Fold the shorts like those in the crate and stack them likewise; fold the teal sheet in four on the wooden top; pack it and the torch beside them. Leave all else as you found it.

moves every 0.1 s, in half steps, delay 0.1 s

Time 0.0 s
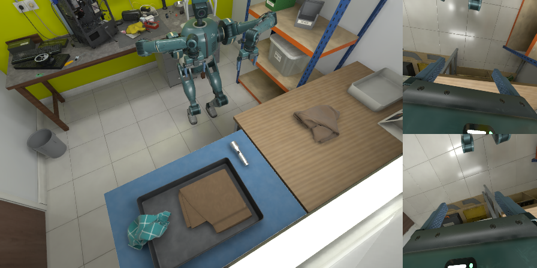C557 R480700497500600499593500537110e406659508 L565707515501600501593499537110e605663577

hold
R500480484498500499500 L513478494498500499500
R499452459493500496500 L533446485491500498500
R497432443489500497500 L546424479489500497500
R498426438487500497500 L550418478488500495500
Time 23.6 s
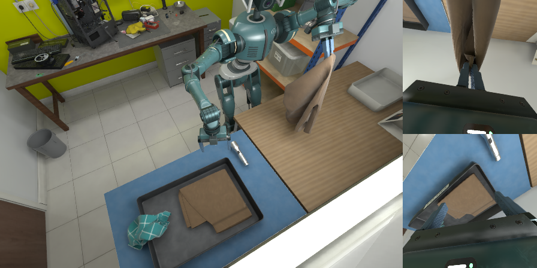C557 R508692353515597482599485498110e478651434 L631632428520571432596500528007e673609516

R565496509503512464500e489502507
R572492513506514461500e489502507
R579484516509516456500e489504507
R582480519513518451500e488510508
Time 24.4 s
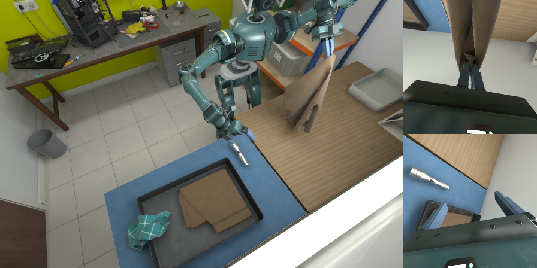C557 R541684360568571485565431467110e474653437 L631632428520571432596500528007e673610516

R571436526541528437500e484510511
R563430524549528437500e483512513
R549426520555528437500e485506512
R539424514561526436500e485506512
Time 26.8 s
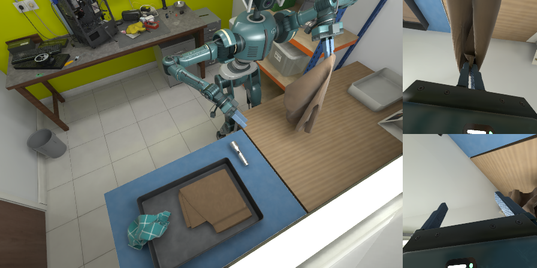C557 R543680380571541443525561576110e450659464 L631632428520571432596500528007e673609516

R514532583555496489500e492508517 Le500502500
R513524577549496491500e494504516
R511518572543496490500e494502516
R509514564538496494500e497504513
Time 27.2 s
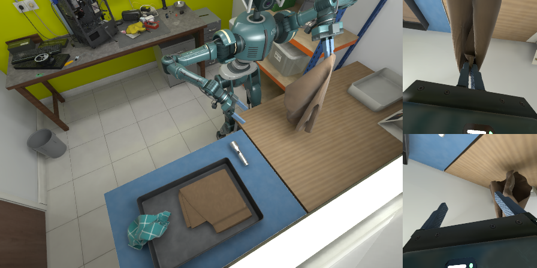C557 R545686398576554464527525593110e448660469 L631632428520571432596500528007e673610516

R508508554530494496500
R508506543524496496500
R505504532518498497500
R501502520510498499500
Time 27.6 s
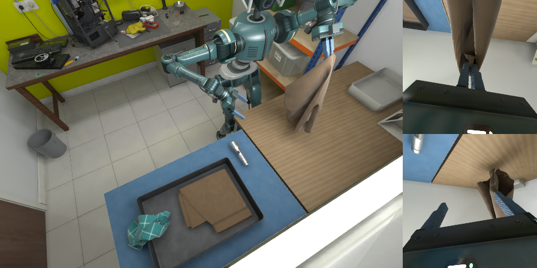C557 R547688408579557478525503597110e447661471 L631632428520571432596500528007e673609516

R500500508504498499500
hold
R500500500
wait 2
R513498501499502498500 L506498492498496501500
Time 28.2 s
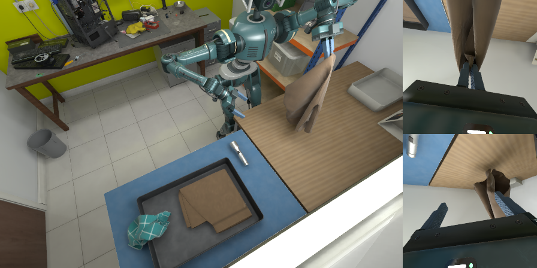C557 R547688410580557481524500597110e447661472 L631632428520571432596500528007e673609516

R535498505498506494500 L513496478495490497500
R550496507498508492500 L518496468493486496500
R554496506498508492500 L520494466493484496500
R552494507496508493500 L520494466493484498500
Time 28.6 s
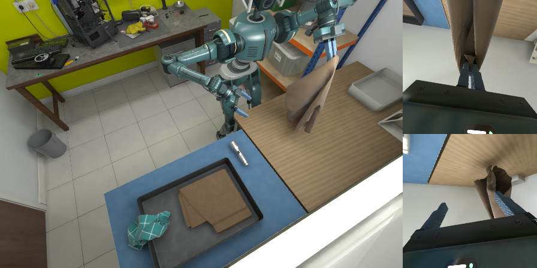C557 R554688411581554477527500596110e448660469 L634631424525568431594499534007e671609514

R552494509496508493500 L520494466493484496500e479492483
R552496509498506492500 L520496468493484496500e477492484
R552496509497506490500 L520494466493484496500e476494482
R552496507495508491500 L520494466493484496500
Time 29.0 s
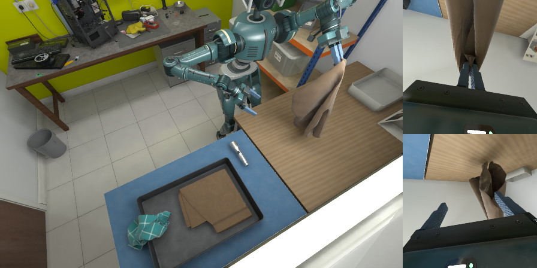C557 R565687413582549472532501595110e452659462 L638631416535564432589499545007e667608510

R552494507496508493500 L518494468493484496500
R552496507498508492500 L518494468493484496500
R552494507497508490500 L520494468493484496500
R550494507497508490500 L520494468493484496500
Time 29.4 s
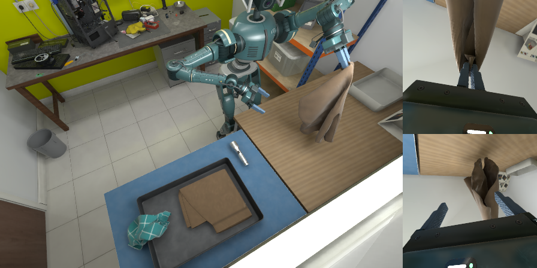C557 R576686414583544466537501593110e458659453 L642630409545560434583499555007e662608505

R552494507496510493500 L518494468493484496500
R552494507496510493500e545506452 L518494468493484496500
R552494507497508490500 L520494468493486496500
R536496505498506492500 L514496475493490496500
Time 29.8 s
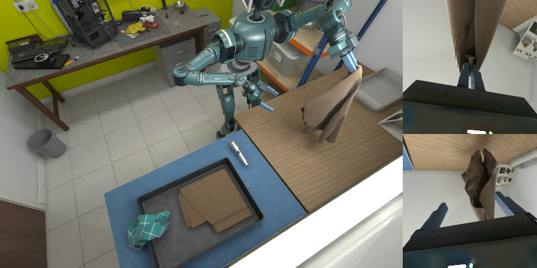C557 R588685416584538460543501590110e466660443 L646629402554556437576500565007e656609500

R515498502 L506496490
hold
hold
R500500500
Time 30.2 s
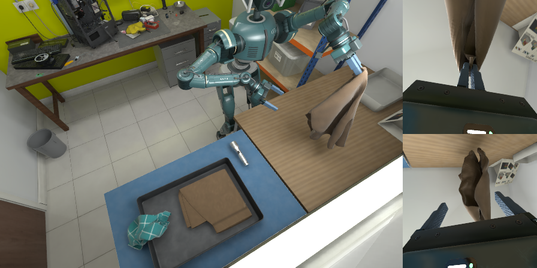C557 R593684417584534458545500589110e471661439 L648628399558553438573500568007e654610497

hold
hold
L498500501500498500500
L500500500
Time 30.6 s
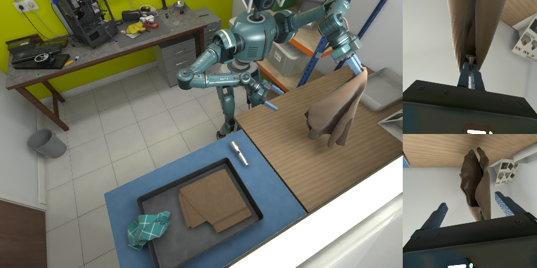C557 R593684417584534458545500589110e471661439 L648628399558553438573500568007e654610497

hold
hold
hold
hold
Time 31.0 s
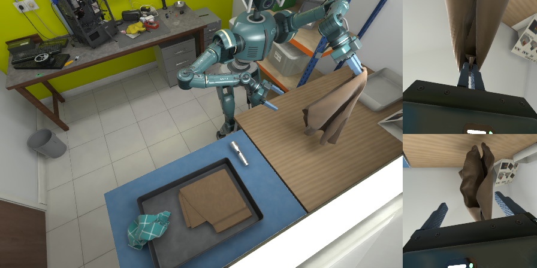C557 R593684417584534458545500589110e471661439 L648628399558553439572500569007e654610497

hold
hold
hold
hold
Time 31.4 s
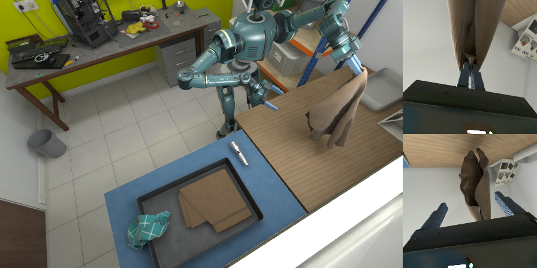C557 R593684417584534458545500589110e471661439 L648628399558553438572500569007e654610497

hold
hold
hold
hold
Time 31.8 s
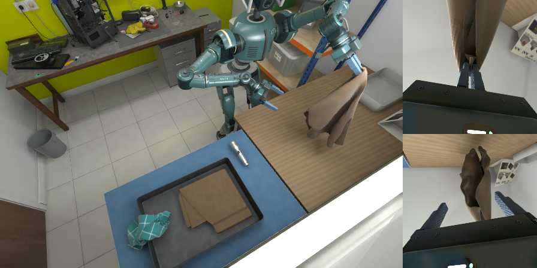C557 R593684417584534458545500589110e471661439 L648628399558553438572500569007e654610497

hold
hold
hold
hold
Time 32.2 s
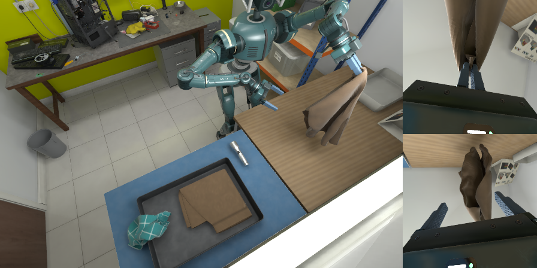C557 R593684417584534458545500589110e471661439 L648628399558553438572500569007e654610497

hold
hold
hold
hold
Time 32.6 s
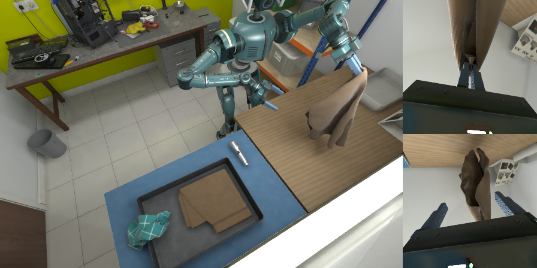C557 R593684417584534458545500589110e471661439 L648628399558553438572500569007e654610497

hold
hold
hold
hold
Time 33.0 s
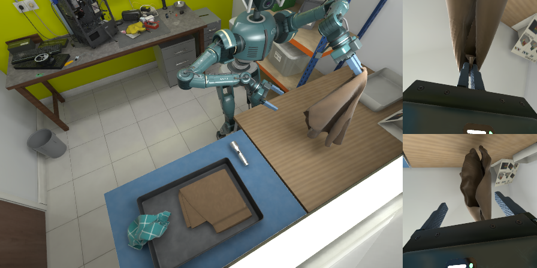C557 R593684417584534458545500589110e471661439 L648628399558553438572500569007e654610497

hold
hold
hold
hold
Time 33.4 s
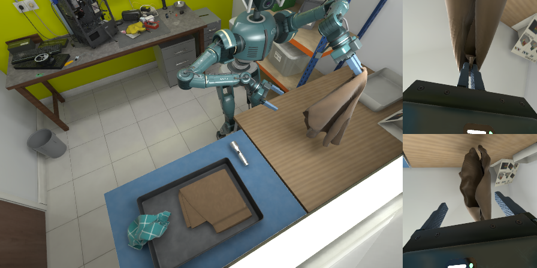C557 R593684417584534458545500589110e471661439 L648628399558553438572500569007e654610497

hold
hold
hold
hold
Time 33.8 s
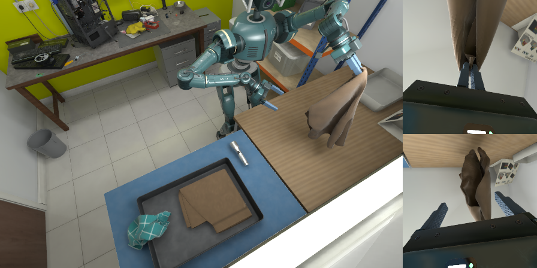C557 R593684417584534458545500589110e471661439 L648628399558553438572500569007e654610497

hold
hold
hold
hold
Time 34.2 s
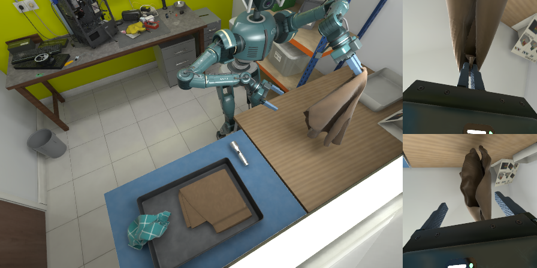C557 R593684417584534458545500589110e471661439 L648628399558553438572500569007e654610497

hold
hold
hold
hold
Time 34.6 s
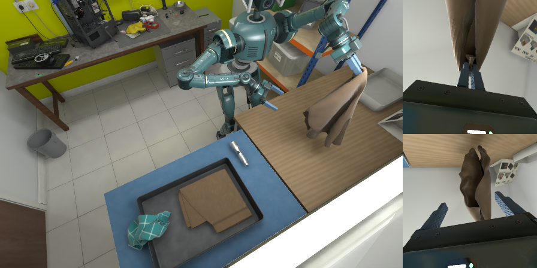C557 R593684417584534458545500589110e471661439 L648628399558553438572500569007e654610497

hold
hold
hold
hold
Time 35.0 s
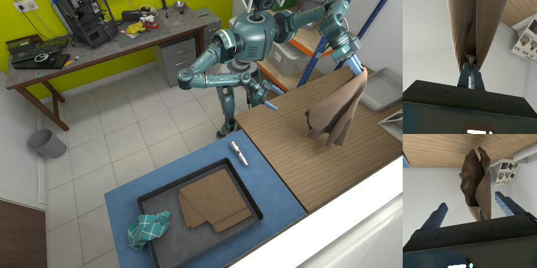C557 R593684417584534458545500589110e471661439 L648628399558553438572500569007e654610497

hold
hold
hold
hold
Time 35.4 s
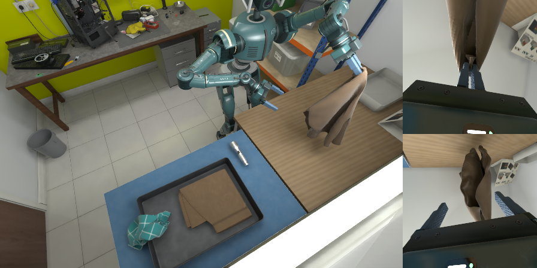C557 R593684417584534458545500589110e471661439 L648628399558553438572500569007e654610497

hold
hold
hold
hold
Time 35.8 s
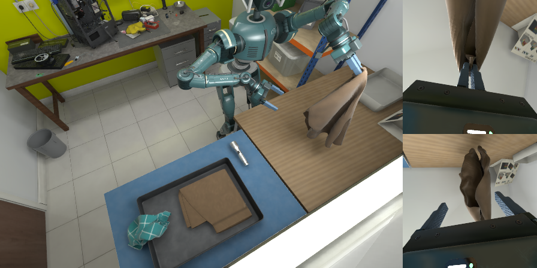C557 R593684417584534458545500589110e471661439 L648628399558553438572500569007e654610497

hold
hold
hold
hold
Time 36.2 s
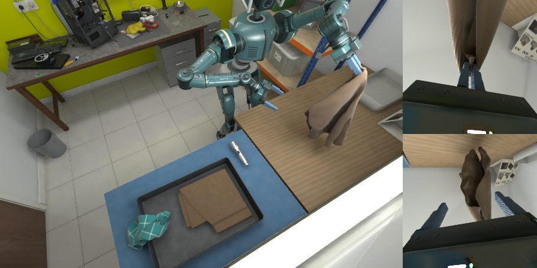C557 R593684417584534458545500589110e471661439 L648628399558553438572500569007e654610497

hold
hold
hold
hold
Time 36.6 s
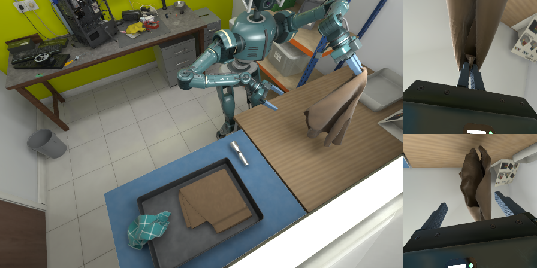C557 R593684417584534458545500589110e471661439 L648628399558553438572500569007e654610497

hold
hold
hold
hold
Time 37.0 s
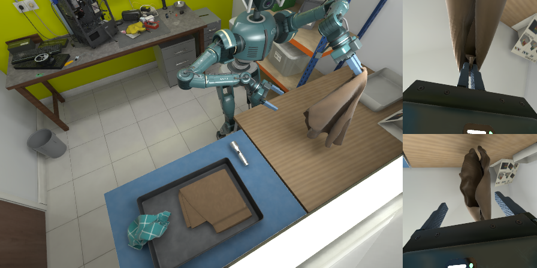C557 R593684417584534458545500589110e471661439 L648628399558553438572500569007e654610497

hold
hold
hold
hold
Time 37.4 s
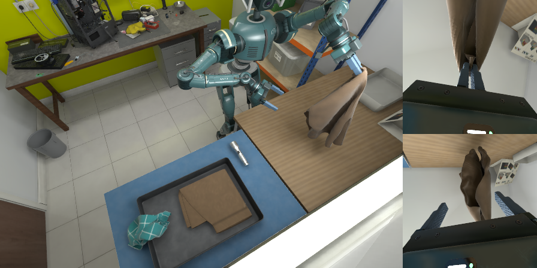C557 R593684417584534458545500589110e471661439 L648628399558553438572500569007e654610497

hold
hold
hold
hold
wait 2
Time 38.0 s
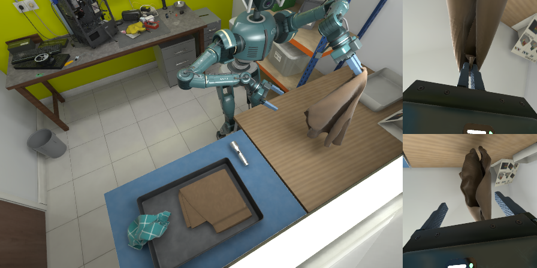C557 R593684417584534458545500589110e471661439 L648628399558553438572500569007e654610497

hold
hold
hold
hold
R478502496504498507500 L496516501502502501500
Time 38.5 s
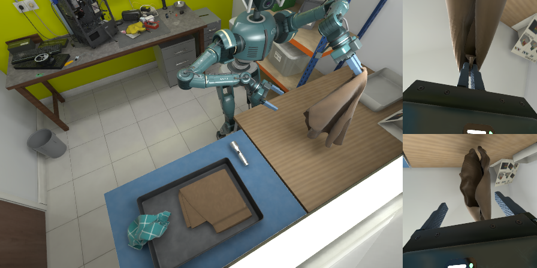C557 R593684417584534458545500589110e471661439 L648628399558553438572500569007e654610497

R457504493506496513500 L494532502503504503500e511504501
R446502492506496515500 L495540504505506503500e513506503
R446504492509496516500 L495540504505506503500e513508501
R446504492509496516500 L494540502505504505500
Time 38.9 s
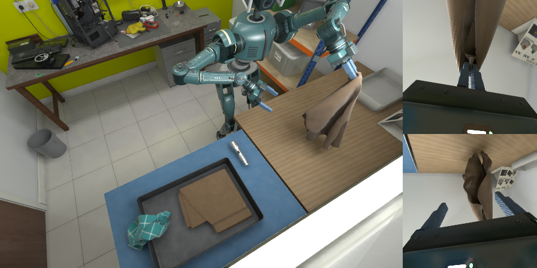C557 R584685415581544461543500590110e465658444 L647635399555556438575500566007e655611497

R448504491509496516500 L494540502504504505500
R446504492507496517500 L494542502505504505500
R450504493506496515500 L495540505505504505500
R465502495506496513500 L488546516507504504500
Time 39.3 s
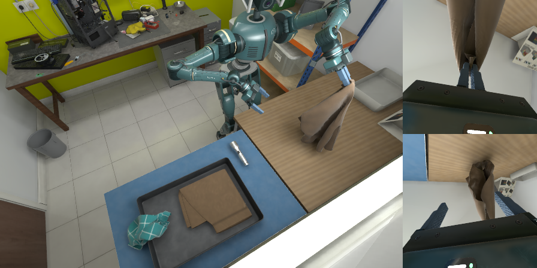C557 R572686413576555466541501591110e458657452 L646644399551561439577500564007e658614496

R482502497505494511500 L482550526508504506500
R491500496503494510500 L482554532510504506500e517506508
R493500498503494510500 L482554534510504506500e517506508
R491500498503496510500 L480554532510504508500e516508504
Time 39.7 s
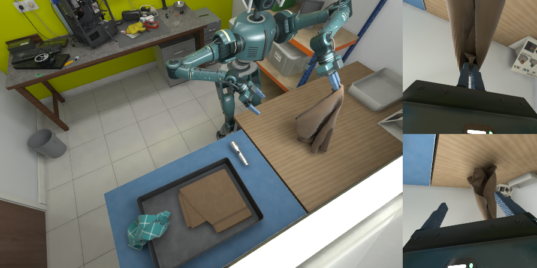C557 R568686412573562471537501593110e457657454 L643656405546567442579499562007e662617497

R491502498503494510500 L480556532510504508500
R493502496503494510500 L480556532510504506500
R493500496501494510500 L480556532512504505500
R491500498501494510500 L480554532512504507500
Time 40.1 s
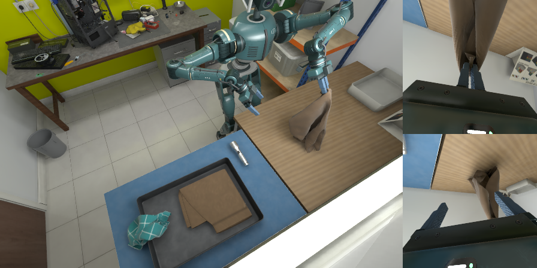C557 R566686412569568475533501594110e458656453 L638668412541573446581499559007e665619498

R491500498502494508500 L480554532510504508500
R491500496502494508500 L480554534510504508500e511512501
R491500496503494510500 L482554532510504506500e508512500
R491500496503496510500 L482554532510504506500e507516496
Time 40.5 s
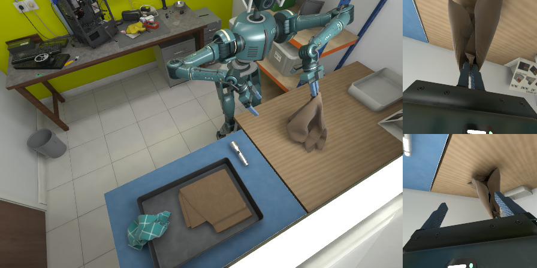C557 R564686411566572479528502596110e459655452 L634680419535579451582498557007e668623497

R491500498503496510500 L482556532510504506500e509518495
R491500498503494510500 L480554532510504508500e509518495
R491500496503494510500 L478554533510504508500
R491500496503494510500 L480554534512504507500
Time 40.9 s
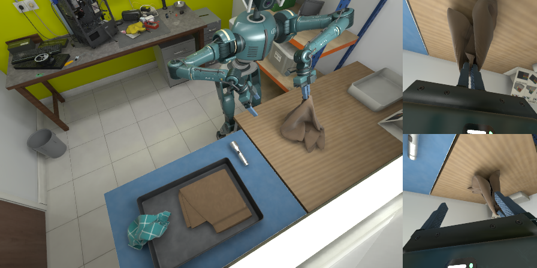C557 R562686410561577483525502597110e460654450 L630692426530585456584498554007e670626497

R491500496503494510500 L482554534512504505500
R491500496503494510500 L482554532510504506500
R491500496503494510500 L480556532510504508500
R491500496503494510500 L480554532510504508500e502522493
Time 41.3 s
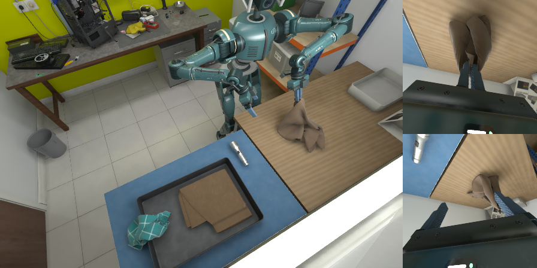C557 R560686410556582487520502598110e461653448 L626703433525589462586498551007e671632495

R491500496501494510500 L480556534510504508500e500520492
R489500497500496508500 L480554534510504506500
R491500496502496508500 L480554532510504506500
R491500496503494510500 L480554532510504508500
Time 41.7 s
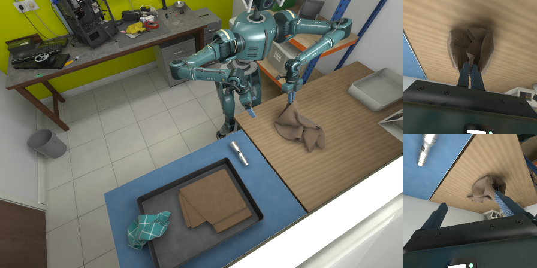C557 R558686409551586490516502599110e463652447 L622715441519593468587498549007e672637493

R491498496503494510500 L480554532510504508500
R491500498503494510500 L480554534510504508500
R489500497503494510500 L480554534512504505500
R491500496503494510500 L480554532512504505500e495528489
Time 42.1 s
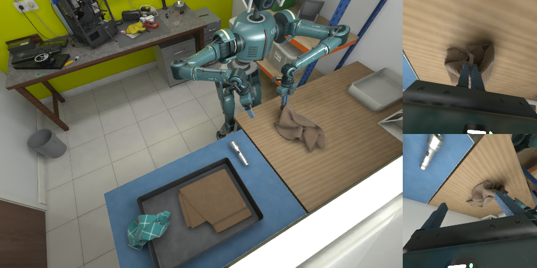C557 R556686408545589494512501599110e465651445 L617727448514596475589499546007e672644491

R491500496503494510500e509488493 L480554532510504508500e495528491
R491500496503494510500 L480554534510504508500
R491498496502496508500 L484550531510504506500
R493500498502498506500 L489532520
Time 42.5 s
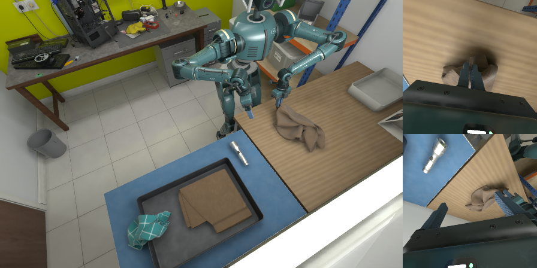C557 R554686407539592497507500600110e467649444 L613739455509598483590500543007e672651489

hold
L498500501501500502500
L500500500
hold
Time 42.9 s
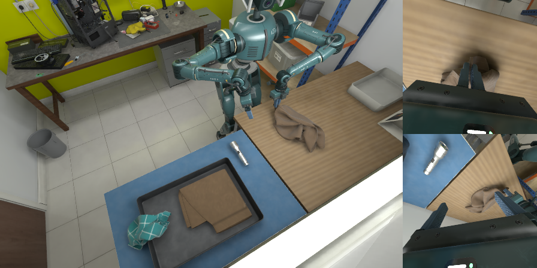C557 R554686407537593498507499600110e467649443 L612741457507599484590500543007e671654489

hold
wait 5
L494516510504500501500
L491534519509500504500
L488542524510500506500
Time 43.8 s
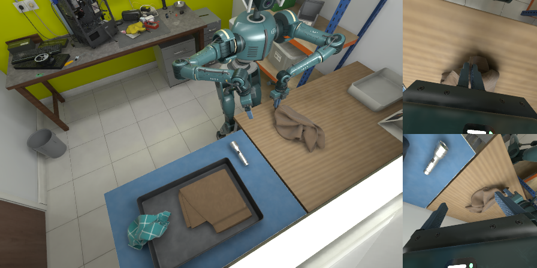C557 R554686407537593498507499600110e467649443 L612743457507599485590500543007e671654488

L489538522510500506540
L492524515507500502540
L497510505502500501540
L500500500500500500533
